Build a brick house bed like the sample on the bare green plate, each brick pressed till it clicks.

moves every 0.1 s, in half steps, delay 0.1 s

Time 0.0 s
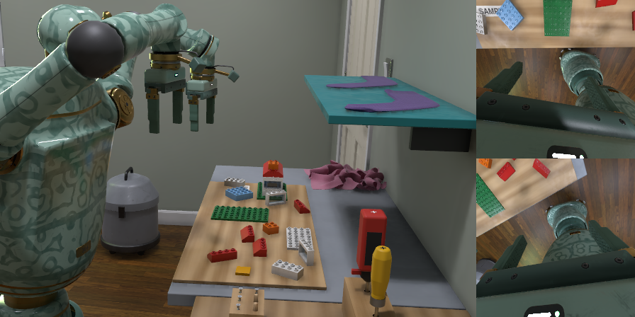C514 R461559540499600500471499404110e442512471 L477571612500600499471500404110e421506658

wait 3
Re501496498 Le507492503
R500502500e501492498 Le510486507
Re501488498 L498502499e512482508
Re501488498 Le512482508
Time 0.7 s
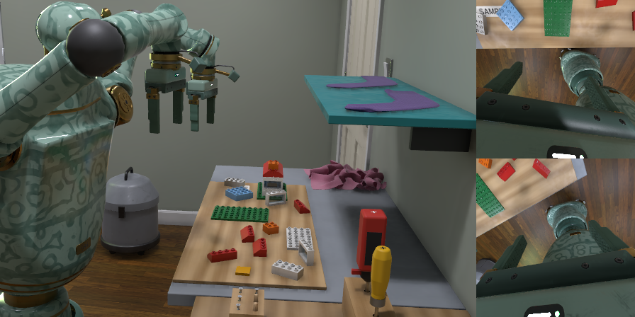C514 R462559540499600499471499404110e442511471 L478571612500600499471500404110e422504658

Re499486497 L500500500e514480509
Re499484497 Le516478508
Re498482499 Le518474509
R500500500e500482500 Le518474509
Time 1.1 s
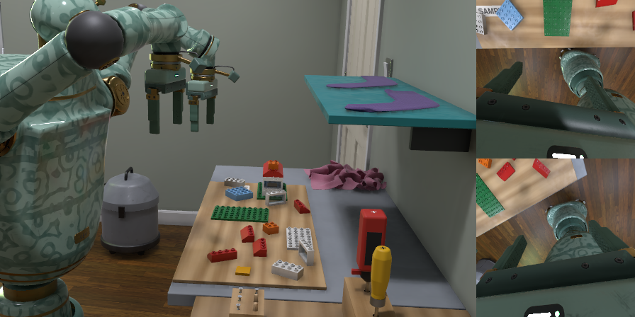C514 R461559540499600499471499404110e442507471 L477572612500600499471499404110e425499660

Re500482500 Le519474507
Re498482499 Le519474507
Re498480499 Le519476507
Re498480499 Le520476505
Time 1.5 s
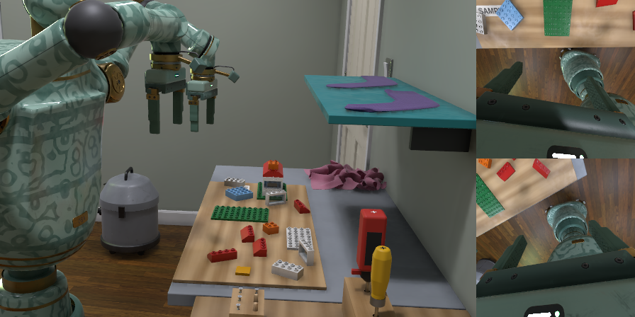C514 R461559540499600499471499404110e442503471 L477572612500600499471499404110e429493662

Re500480500 Le520476505
Re499480502 L500498500e520476505
Re499482502 Le518478504
R500498500e499484502 Le514480502
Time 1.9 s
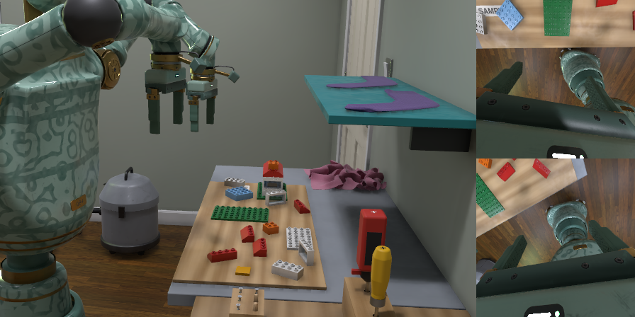C514 R461559540499600500471499404110e442499471 L477572612500600499471499404110e433488663

Re499486502 L500498500e513484502
Re499488502 L500496500e511486501
Re498488499 Le509488500
R498498499
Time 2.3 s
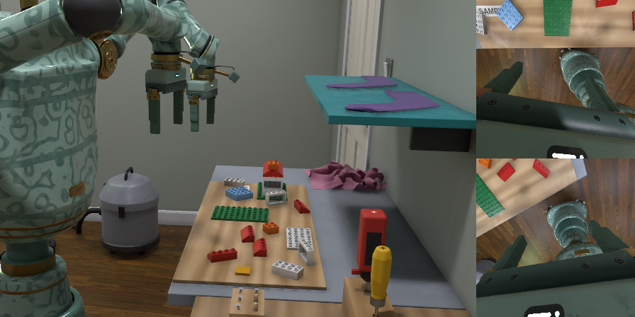C514 R461559540499600500471499404110e442496471 L477572612500600499471499404110e437484663

Re500494500 Le504494500
hold
hold
L498498499
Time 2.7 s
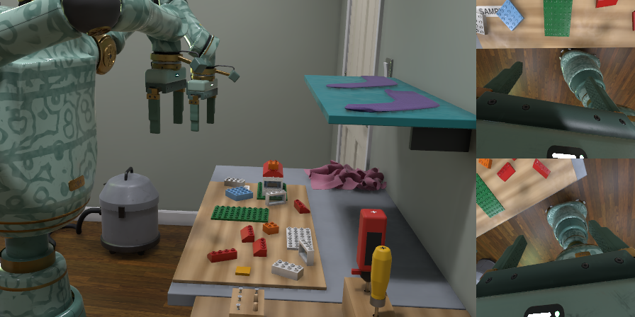C514 R461559540499600500471499404110e442494471 L477571612500600499471499404110e438482663

hold
hold
R499498497500500500465 L498500499500500500465
R493502486 L497508496
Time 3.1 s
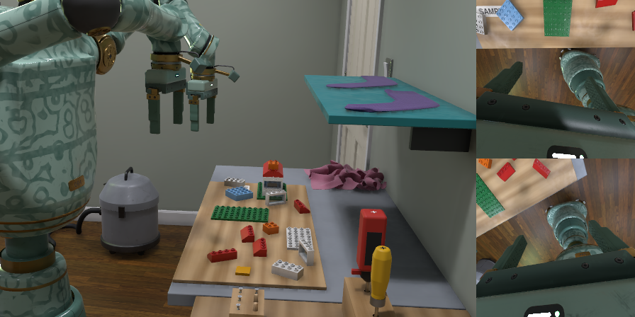C514 R461559540499600500471499404110e442494471 L477571612500600499471499404110e438483663

R489510468 L497522492
R479520441 L495544487503500499500
R470528419 L494562480
R466534404 L493570477
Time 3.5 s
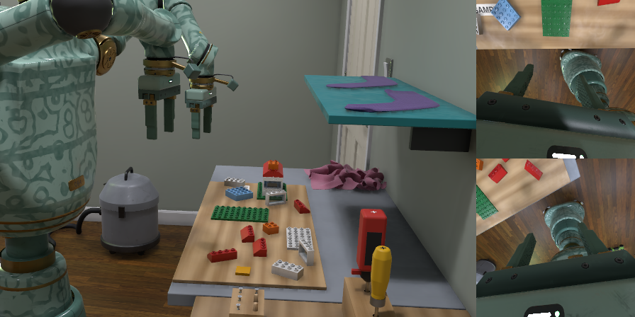C514 R458562531499600500471500404075e440495464 L477579610500600500471500404075e442484662

R466536400 L494568480
R463536401498500499500 L496550485
R463536401 L498530490
R463534401 L498512495
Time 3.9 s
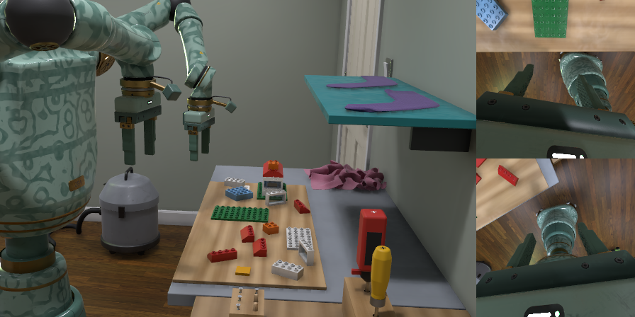C514 R450570509500600500471500404075e431499444 L475592605500600500471500404075e453489656

R461534400 L498502499
R464536399
R464536399
R464536399
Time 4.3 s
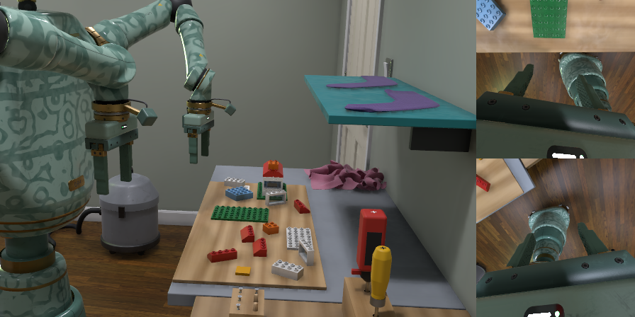C514 R442578487500600500471500404075e415503426 L475593605500600500471500404075e454490656

R464536399498500499500
R464536399
R464534399
R467534402
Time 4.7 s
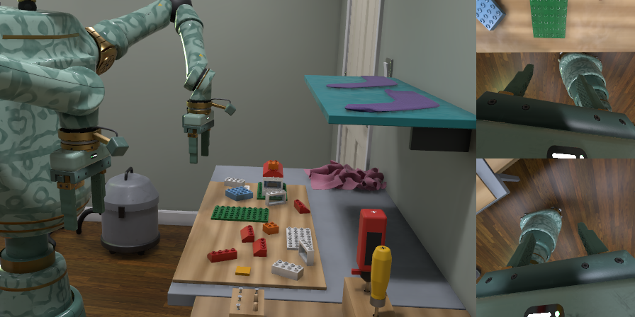C514 R435585468500600501471501404075e392510413 L475593605500600500471500404075e454490656

R470532408
R476524429
R484514455
R495506478
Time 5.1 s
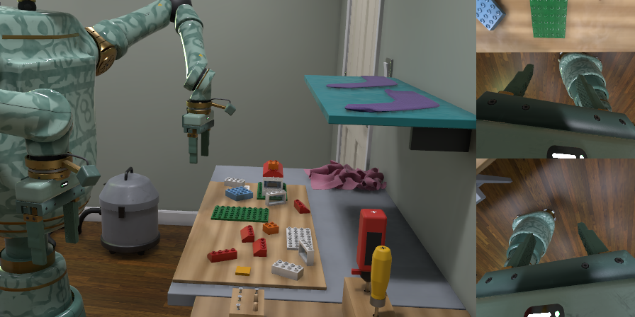C514 R428593449500600501471501404075e371516410 L475593605500600500471500404075e454490656

R499500493
hold
hold
hold
B502506503
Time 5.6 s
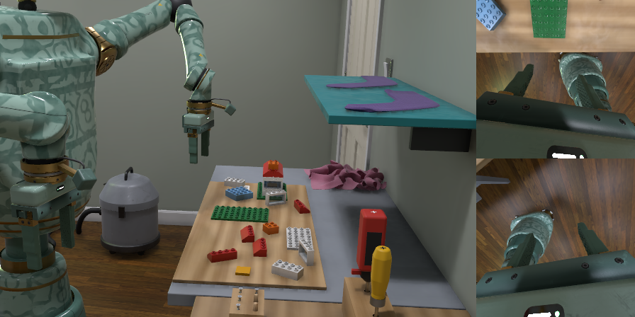C514 R428593447500600500471500404075e369517410 L475593605500600500471500404075e454490656

B506515507
B510526512
B513536517
B516545521
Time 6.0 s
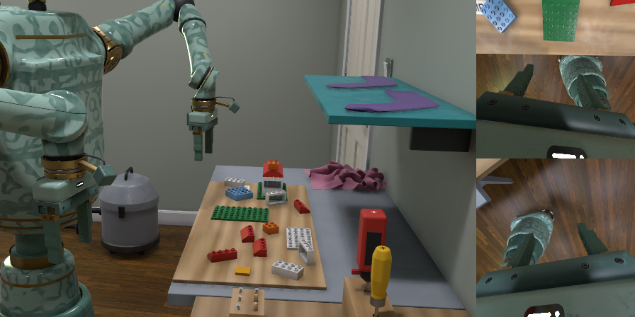C514 R436593455500600500474500403075e376517415 L479593614500600500474500404075e456490663

B519552525
B521557527
B521560528
B521561528
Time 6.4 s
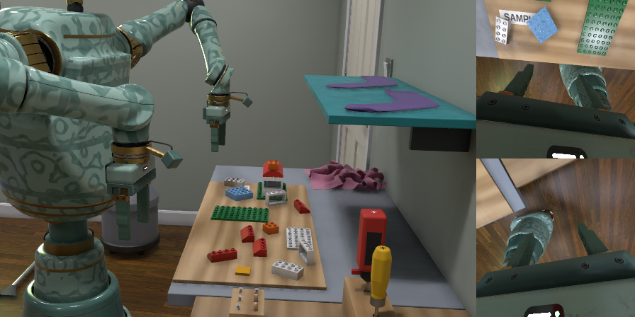C514 R455593477500600500480500402075e400517434 L487593639500600500480500402075e461490688

B521559528
B520556527
B518551524
R498500499 B516543520
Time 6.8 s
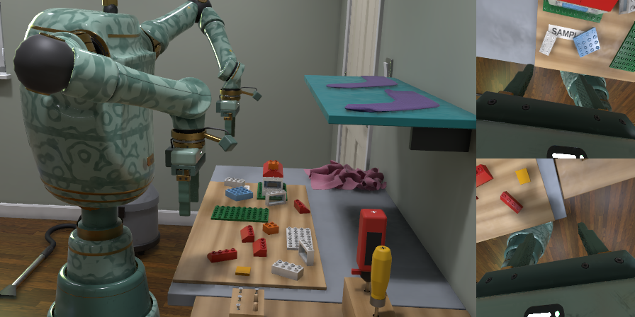C514 R479593510500600500490500401075e426517459 L496593675500600500490500401075e465490717

L497498498 B513534516
B510525512
B506515507
hold
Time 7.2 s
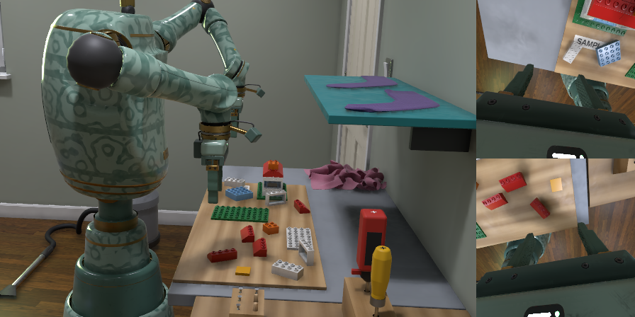C514 R490593527500600499494499400075e441517476 L499593692500600500494500400075e466490735

hold
hold
hold
hold
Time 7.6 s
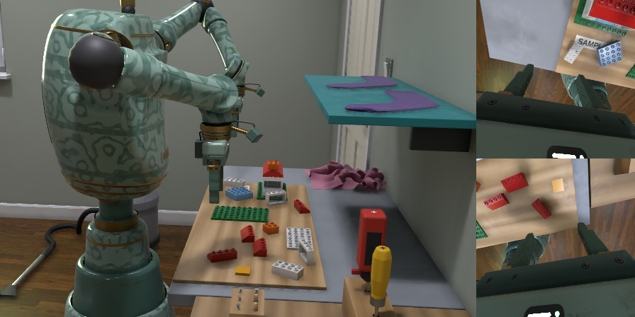C514 R490593527500600500494500400075e442517477 L499593692500600500494500400075e467490737

hold
hold
E499500
E486499
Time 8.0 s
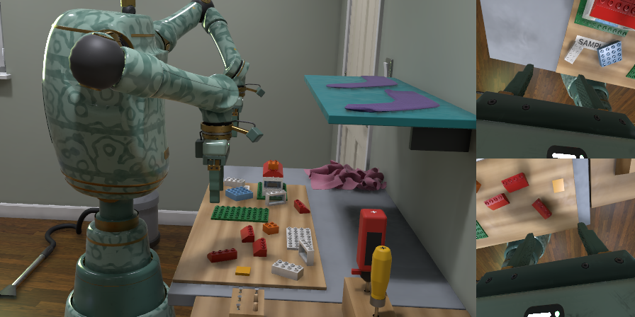C514 R490593527500600500494500400075e442517477 L499593692500600500494500400075e467490737

E459496
E425493
E397491
E382490
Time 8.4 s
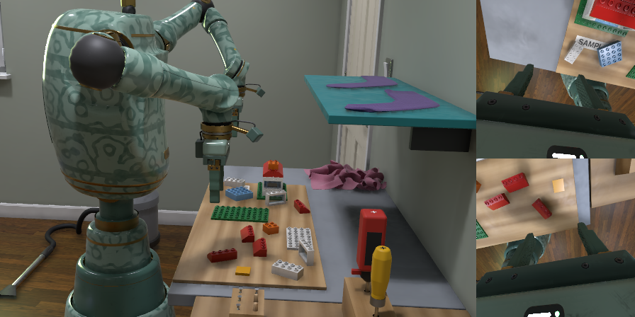C514 R490593527500600500494500400075e442517477 L499593692500600500494500400075e467490737

E385490
E406491
E440494
hold
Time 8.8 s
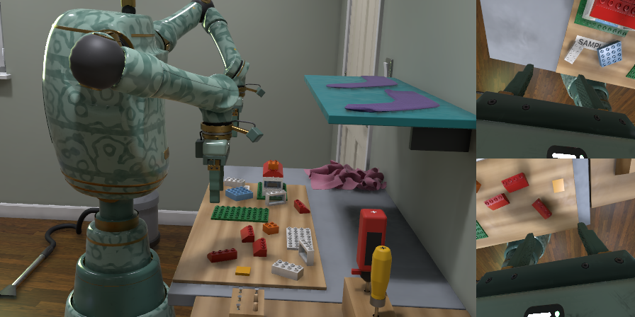C514 R490593527500600500494500400075e442517477 L499593692500600500494500400075e467490737

hold
hold
hold
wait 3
L500500504
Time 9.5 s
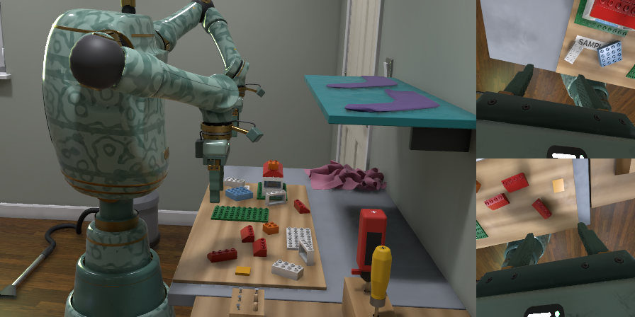C514 R490593527500600500494500400075e442517477 L499593692500600500494500400075e467490737

L499498512502498500500
L499498522502494498500
L498498532502490496500
L495498542504488496500e459510524
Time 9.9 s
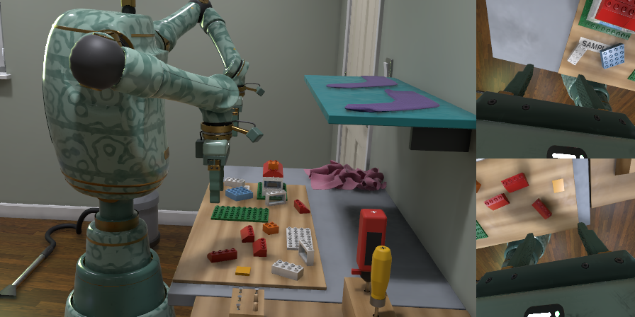C514 R490593527500600500494500400075e442517477 L499593695501600501496501400075e465490738

L493500549504486498500e456518527
L489506549502486498500e450522529
L485512547500486498500e448532529
L480518539500486500500e450544529
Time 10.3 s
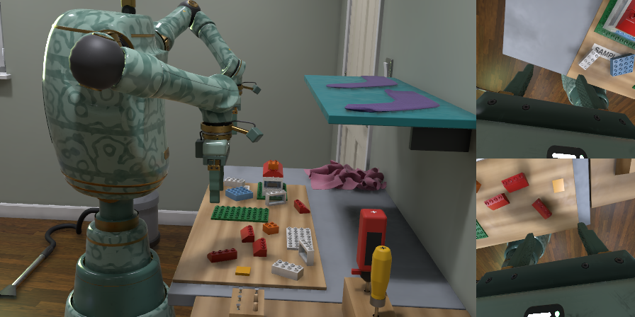C514 R490593527500600500494500400075e442517477 L497594706503600503508502400075e454494744

L478526529498486502500e454554527
L479534515496490502500e457566525
L480538497492496502500e463576520
L485544479492500502500e481582513
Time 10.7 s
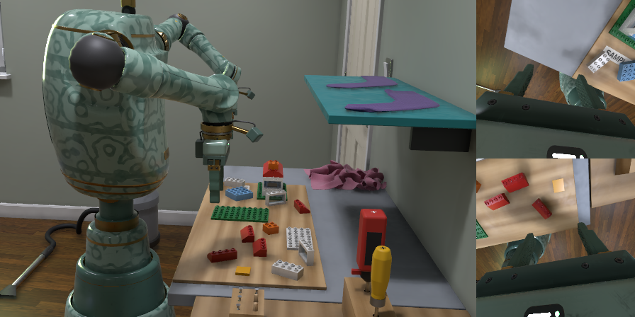C514 R490593527500600500494500400075e442517477 L493600711502600500517499401075e444506750

L490546465492506504500e496584508
L495544452492512504500
L503540444492518502500e520580493
L508534437494522502500e533570488
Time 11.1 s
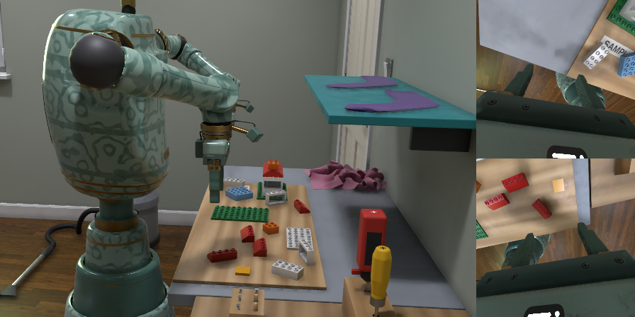C514 R490593527500600500494500400075e442517477 L491610703499600493511493401075e442524751

L514526435498524500500e549558481
L516522439500526500500e553546479
L517516445502528498500e555538475
L517510451504528498500e553528477
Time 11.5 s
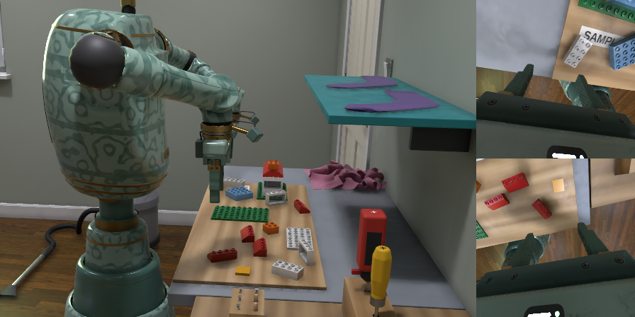C514 R490593527500600500494500400075e442517477 L494616691497600492494492401075e451538748

L518504459506526496500e551516477
L516502467508522496500e545512477
L515500475508518496500e537506482
L511500483506514496500e529500486
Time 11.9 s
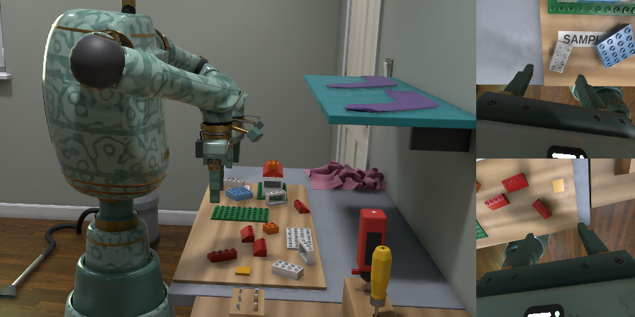C514 R490593527500600500494500400075e442517477 L498617680498600498473497404075e462542743

L507498490504510498500e519498491
L504498494502506500500
hold
hold
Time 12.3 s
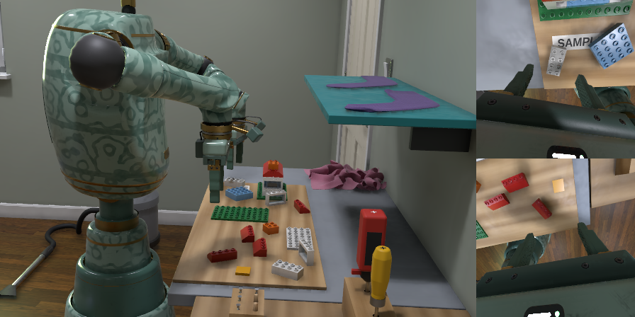C514 R490593527500600500494500400075e442517477 L499617678500600500466500406075e467542740

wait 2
L502512500500500498471
L502524500498498498500
L500536500
L500544500500500500500
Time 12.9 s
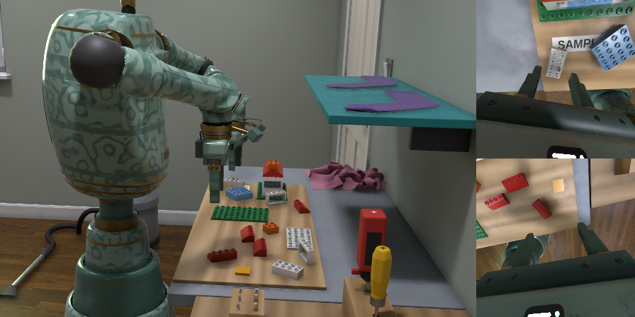C514 R490593527500600500494500400075e442517477 L500619678500600500467500406050e467544740

L500548498
L500546500
L500532500
L500514500
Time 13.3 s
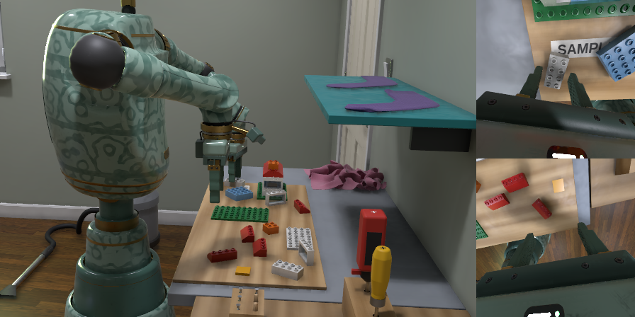C514 R490593527500600500494500400075e442517477 L500630678500600500467500406046e468549738

L500504500
hold
hold
L500500500500500500460
L500500500500500500460
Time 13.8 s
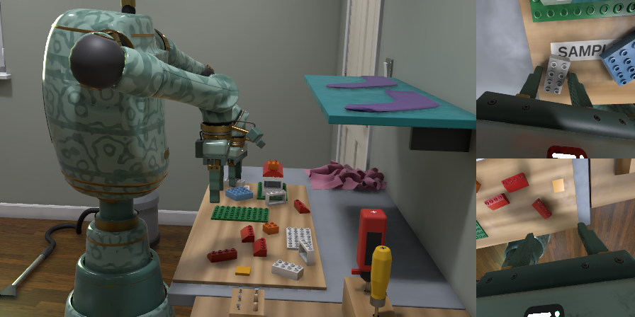C514 R490593527500600500494500400075e442517477 L500632678500600500467500406046e468549737

L498500500500500500460
L498498500500500500490
L500498500500500500490
L500498500500500500490
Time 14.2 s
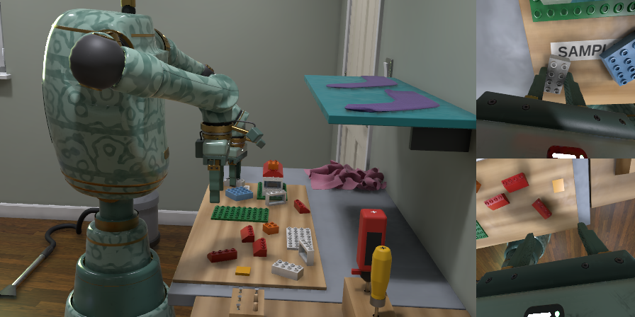C514 R490593527500600500494500400075e442517477 L500633678500600500467500406031e468550737

L500500500
hold
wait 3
L498484496500502500500
L497470488500506500500
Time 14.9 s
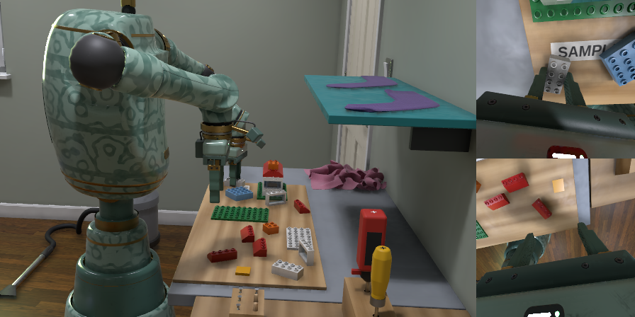C514 R490593527500600500494500400075e442517477 L500632678500600500467500406031e468550737

L496458468500518500500
L495452444500532500500
L494466426500540500500
L493484416502546500500
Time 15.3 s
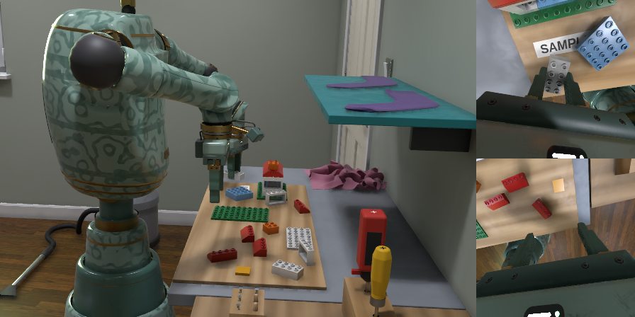C514 R490593527500600500494500400075e442517477 L499623669501600499451500413031e471548735

L493494412502548500500
L493498412500548500500
L491500412500548500500
L491500412500550500500
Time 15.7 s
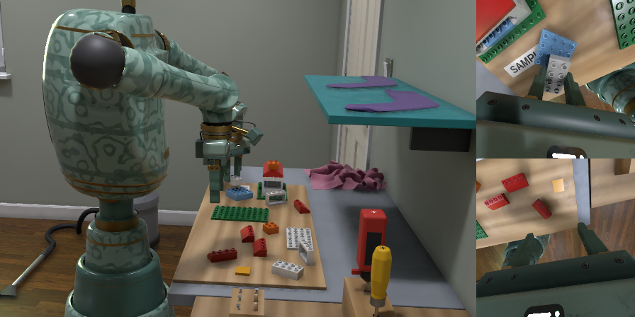C514 R490593527500600500494500400075e442517477 L497622650500600500423500436031e483554722

L491500412500550500500
L491502412500548500500
L493506412500548500500
L493510412500548500500
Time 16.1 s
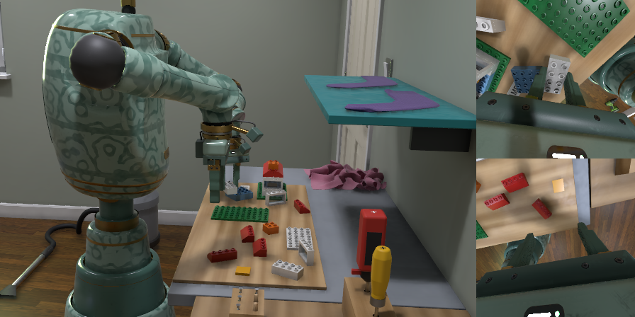C514 R490593527500600500494500400075e442517477 L495622632500600500406500465031e493559704

L491512416500546500500
L491514424500542500500
L495512444498530500500
L496510466498518500500
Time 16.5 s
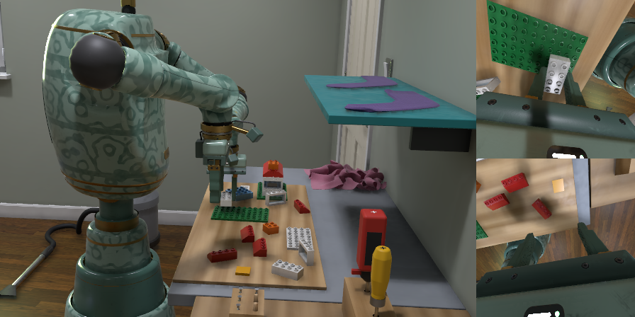C514 R490593527500600500494500400075e442517477 L493626612500600500400500503031e497562686

L499506486
L500502496500502500500
hold
hold
